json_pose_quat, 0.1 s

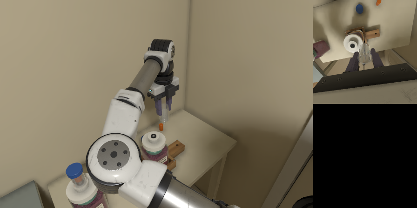R 715 -204 284, 1 -1 -100, -15 -99 1, 36. Camera 353 218 688, 57 -60 -56, -74 -67 -4
{"arm": {"position": [0.715, -0.204, 0.284], "rotation": [0.007, 0.997, -0.073, 0.004], "gripper": 0.036}}

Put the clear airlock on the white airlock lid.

{"arm": {"position": [0.721, -0.164, 0.286], "rotation": [0.001, 0.997, -0.073, 0.003], "gripper": 0.000}}
